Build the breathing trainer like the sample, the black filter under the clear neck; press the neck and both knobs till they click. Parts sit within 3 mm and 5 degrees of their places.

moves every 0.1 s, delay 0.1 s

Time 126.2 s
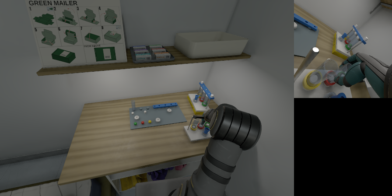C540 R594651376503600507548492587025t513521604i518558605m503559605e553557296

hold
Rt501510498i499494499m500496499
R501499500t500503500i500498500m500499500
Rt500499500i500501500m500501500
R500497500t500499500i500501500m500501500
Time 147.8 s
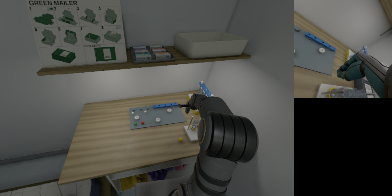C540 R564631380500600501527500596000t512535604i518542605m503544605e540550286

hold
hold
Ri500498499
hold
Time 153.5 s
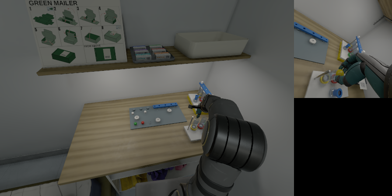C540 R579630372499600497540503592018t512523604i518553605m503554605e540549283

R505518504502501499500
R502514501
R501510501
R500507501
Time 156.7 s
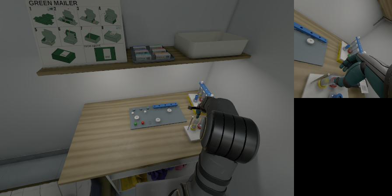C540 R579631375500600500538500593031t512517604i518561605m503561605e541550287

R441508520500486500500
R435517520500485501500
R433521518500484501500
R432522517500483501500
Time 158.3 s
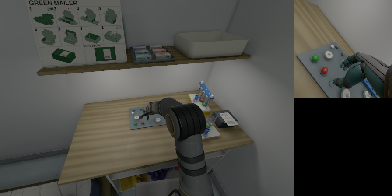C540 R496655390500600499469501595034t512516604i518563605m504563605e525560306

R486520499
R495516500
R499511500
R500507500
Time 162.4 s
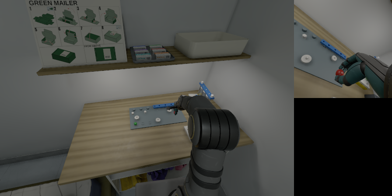C540 R553637384500600500517500598018t513524604i518554605m503554606e537552291

R570482489499516500500t499508498
R569482488499515500500
R569483487500515499500
R566488486500514499500
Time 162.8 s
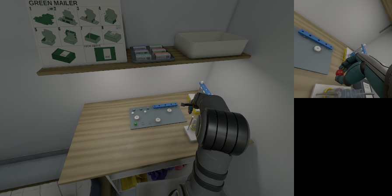C540 R572631381500600500532500595018t512524604i518554605m503554606e540551290

R560496486500512500500
R544507489500509500500
R527516493500507500500
R512519497
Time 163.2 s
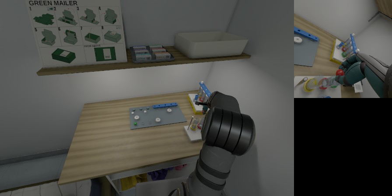C540 R593630377500600500546500589018t512524604i518554605m503554606e545553292

R504516499
R501512500
R500508501
R500505501
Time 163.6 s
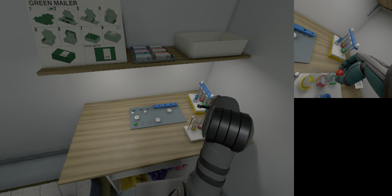C540 R595635376500600500548500588018t512524604i518554605m503554606e546554294

R500503501
hold
R500501500
hold
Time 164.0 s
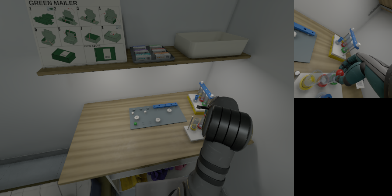C540 R595636376500600500548500588018t512524604i518554605m503554606e546554294

Rt501507498
hold
hold
R499503500
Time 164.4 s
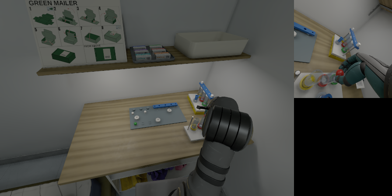C540 R595636376500600500548500588018t512524604i518554605m503554606e546554294

R499506500
R499508500
R500508500
R500507500
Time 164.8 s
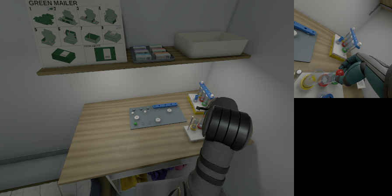C540 R594638376500600500548500588018t512524604i518554605m503554606e546554295

R500506501
R500504501
hold
hold
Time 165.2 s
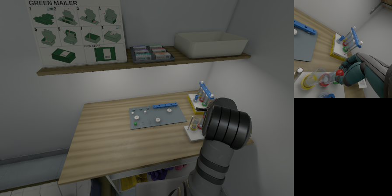C540 R594640376500600500548500588018t512524604i518554605m503554606e547555295

hold
R500500500t500504499i500498499m500498499
R500501500t500501500i500499500m500499500
Rt500499500i500501500m500501500
R500499500t500498500i500502500m500502500
R500491500t500498500i500503500m500503500
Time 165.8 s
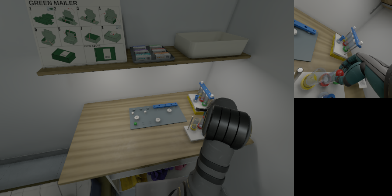C540 R595640376500600500548500588021t512522604i518555605m503555606e547555295

R499480501t500501500i499500500m500501500
R492466503500497500500t500496500i500505500m500506500
R482460505500494500500t501495500i500506500m500507500
R463469509500489500500t501495500
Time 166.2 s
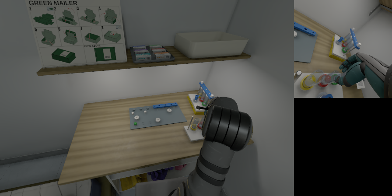C540 R593633377500600500547500588027t512520604i518559605m503559606e545553292

R447486512500487500500i500503500
R434502514500484500500t500498500
R428510515500483500500m500500499
R427512514500481500500
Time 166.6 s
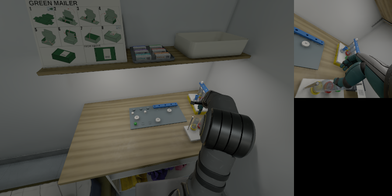C540 R580628380500600500536500593035t513516604i518563605m503564606e542551289

R426513512500481500500
R427513511500480500500
R426514509500480501500
R426513508500479501500
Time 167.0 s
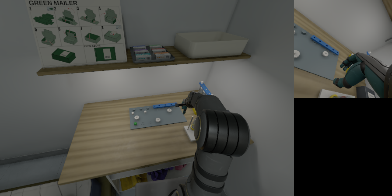C540 R556632384501600500516500599035t513515604i518563605m503563605e538551289

R426513506499479501500
R426513505500479500500
R426513504500479500500
R426513503500479500500
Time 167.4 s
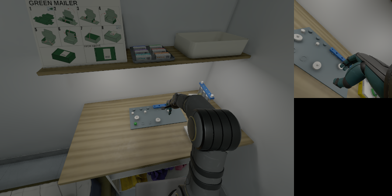C540 R530637386501600500490500599035t513515604i518563605m503563605e534552293

R426513501500479501500
R426513499500479501500
R426513498500480501500
R426514497500481501500
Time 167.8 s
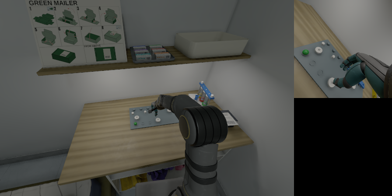C540 R506641386500600500467500594035t513515604i518563605m503563605e531555297

R428517496500482501500
R437527495500484500500
R449536495500485500500
R467539496500488500500
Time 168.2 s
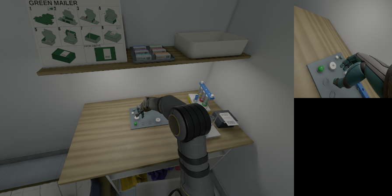C540 R486647388500600500451500587035t513515604i518563605m503563605e526559305

R482536498500491501500
R493527499
R499519500
R500511500
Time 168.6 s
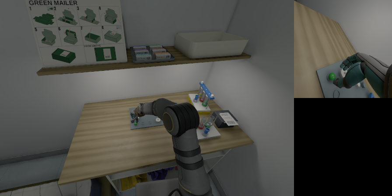C540 R477660387500600499441501581035t513515604i518563605m503563605e525566313

R501508500
hold
R501503500
hold
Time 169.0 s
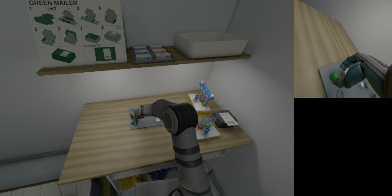C540 R477662387500600500441500581035t513515604i518563605m503563605e525567314

hold
hold
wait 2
R501507500
R502513500501500500500t500503500i500497500m500498500
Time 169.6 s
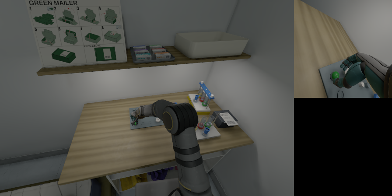C540 R477663387500600500441500581035t513515604i518563605m503563605e525567314

R502517500t500505500i500495500m500496500
R502515500t500505500i500495500m500496500
R501509500t500505500i500495500m500496500
R501505500t500504500i500495500m500496500
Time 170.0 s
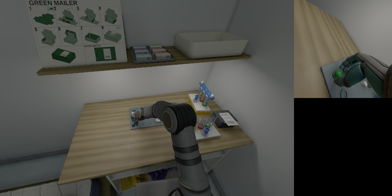C540 R477667387500600500441500581028t513519604i518559605m503560605e525569316

Rt500504500i500495500m500496500
Rt500504500i500495500m500496500
Rt500499500i500500499m500496501
Rm500496501
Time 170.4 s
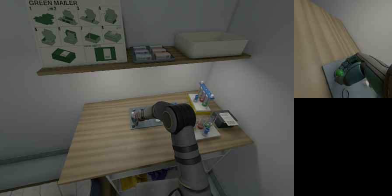C540 R477668387500600501441500581020t513523605i518555606m503555605e525570317

Rt500503500i500497500m500501500
Rt501508499i500494500m500500499
Rt501510498i500493499m500499499
Rm500497499
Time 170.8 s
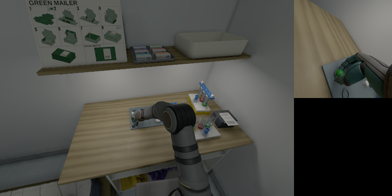C540 R477668387500600500441500581019t513523605i518554606m503555605e525570317

R501500500t501509498i499492498m500496499
hold
hold
R503490500500501500500
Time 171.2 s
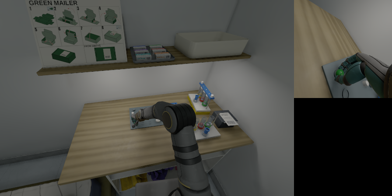C540 R477668387500600501441500581018t513523605i518554606m503554605e525570317

R507480500500502500500
R522473501500506500500
R539474502500509500500
R555477503499513500500
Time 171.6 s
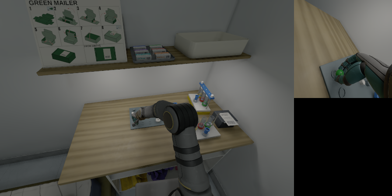C540 R481663387500600501444500583018t513523605i518553606m503554605e527565313

R564479504499514500500
R568480503500516500500
R569481503500517500500
R569481502500518500500
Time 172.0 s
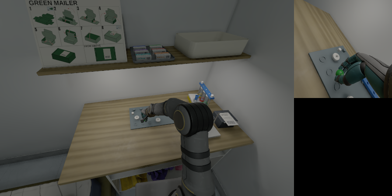C540 R498657388500600500455500589018t513523605i518553606m503554605e533561309

R569481502500519500500
R570481501500519500500
R570481500500519500500
R570481499499520500500e504492484
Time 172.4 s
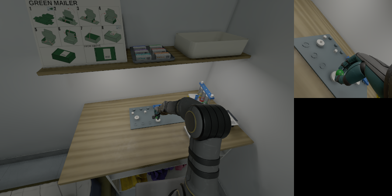C540 R522649386500600501477499597018t513523605i518553606m503554605e540555298

R570481498499520500500e502493486
R569481498500520499500
R569481497500520499500
R569481496500520499500
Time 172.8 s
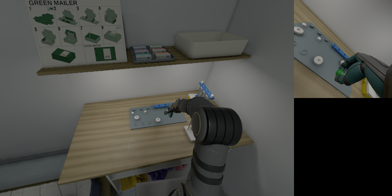C540 R545643385500600500499500600018t513523605i518553606m503554605e540553294

R570481496500520500500
R570481495500520500500
R570481494500520500500
R569481493499519500500
